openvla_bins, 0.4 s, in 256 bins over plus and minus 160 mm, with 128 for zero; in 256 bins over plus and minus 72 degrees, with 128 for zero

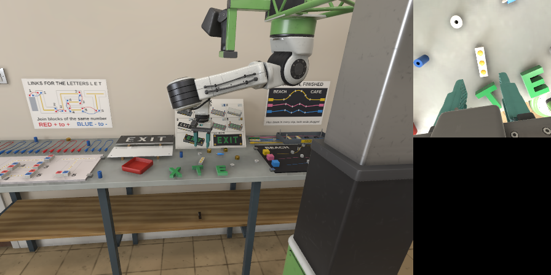R -24 33 1122, -2 93 36, 98 9 -19, 50. Base. Camera 537, 2 -93 -36

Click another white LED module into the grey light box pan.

128 154 139 127 129 129 97 128 128 128
